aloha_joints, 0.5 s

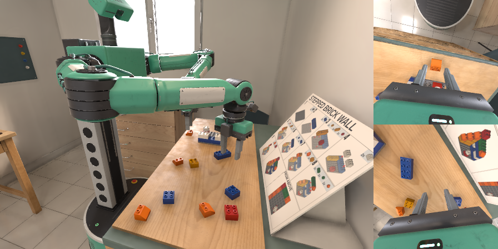R joints 88 40 -92 84 -91 86 -17, 674 -254 92, 0 1 -100, 87 -49 0, 44. L joints 96 20 -107 116 88 -74 96, 448 14 61, 1 0 -100, -3 100 0, 44. Torso joints 628. Base. Camera 690 -795 406, -28 89 -37, 96 30 -1
[1.678, 0.355, -1.869, 2.018, 1.537, -1.294, 1.683, 0.40, 1.537, 0.706, -1.607, 1.465, -1.591, 1.503, -0.300, 0.40, 0.628, 0.000, 0.000, 0.000]

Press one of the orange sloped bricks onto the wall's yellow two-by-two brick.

[1.678, 0.355, -1.868, 2.017, 1.537, -1.294, 1.682, 0.40, 1.491, 0.807, -1.602, 1.345, -1.608, 1.463, -0.334, 0.40, 0.628, 0.000, 0.000, 0.000]
